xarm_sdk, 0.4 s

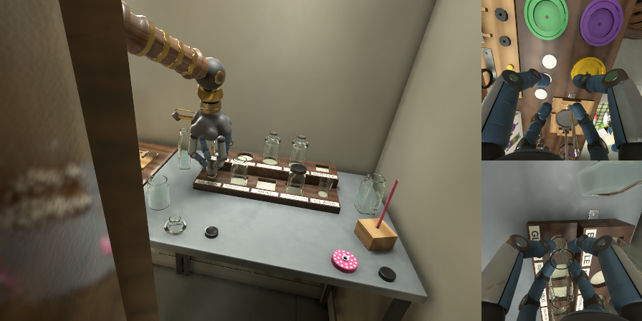R 660 -73 84, 15 -2 -99, 62 -78 11, 34, tips 0 -27 179, 27 0 178, 0 27 179, -27 0 178. L 574 355 167, 0 0 -100, -71 -71 0, 59, tips 0 39 179, 40 0 179, 0 -39 179, -39 0 179. Base. Camera -99 -190 493, 88 3 -47, 7 -99 7
right.set_servo_cartesian([660.1, -73.1, 84.0, 173.8, -6.1, 39.0])
right.set_gripper_position(149)
right.move_thumb(0.0, -27.0, 178.7)
right.move_index(27.2, 0.0, 178.1)
right.move_middle(0.1, 27.0, 179.1)
right.move_ring(-27.2, -0.1, 178.4)
left.set_servo_cartesian([574.1, 354.9, 167.0, 179.9, 0.1, -45.1])
left.set_gripper_position(256)
left.move_thumb(0.0, 39.2, 178.5)
left.move_index(39.6, 0.0, 178.9)
left.move_middle(0.0, -39.3, 178.9)
left.move_ring(-39.3, 0.0, 178.9)
base.move(0.0, 0.0, 0.0)

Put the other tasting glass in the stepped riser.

right.set_servo_cartesian([659.9, -73.7, 70.4, 173.7, -6.1, 38.9])
right.set_gripper_position(86)
right.move_thumb(0.0, -16.5, 174.2)
right.move_index(14.3, 0.0, 171.6)
right.move_middle(0.3, 11.4, 171.7)
right.move_ring(-14.0, 0.0, 171.7)
left.set_servo_cartesian([574.3, 354.8, 167.0, 179.9, 0.1, -45.1])
left.move_thumb(0.0, 39.4, 178.6)
left.move_index(39.9, 0.0, 179.0)
left.move_middle(0.0, -39.7, 179.0)
left.move_ring(-39.7, 0.0, 179.0)
